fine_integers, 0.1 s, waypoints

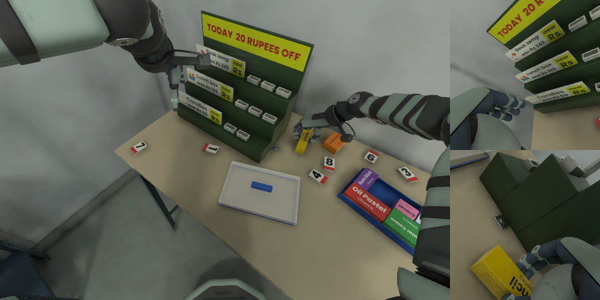R 590 -295 28, 0 0 -100, 49 87 0, 25, tips 13 20 104, 20 58 105, 6 58 105, -8 34 53. L 525 87 279, 0 0 -100, -100 0 0, 81, tips 13 10 103, 18 -89 104, 3 -89 105, -11 -90 102. Base. Camera 130 -4 567, 62 -2 -79, -4 -100 0
59011,-29510,2778,-8000,-30375,-3,2513,1283,2013,10440,1991,5793,10542,562,5779,10512,-798,3383,5295,52546,8747,27896,22208,-22215,-42,8060,1262,1029,10332,1773,-8900,10427,337,-8949,10526,-1055,-9013,10209,0,0,0

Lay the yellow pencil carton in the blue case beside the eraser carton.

58579,-29902,6399,-9476,-29989,102,1110,1274,2701,10259,1978,5386,10429,553,5355,10345,-798,3384,5015,52526,8813,27883,22202,-22217,-21,8060,1262,1029,10332,1773,-8900,10427,337,-8949,10526,-1055,-9013,10209,11,-67,6
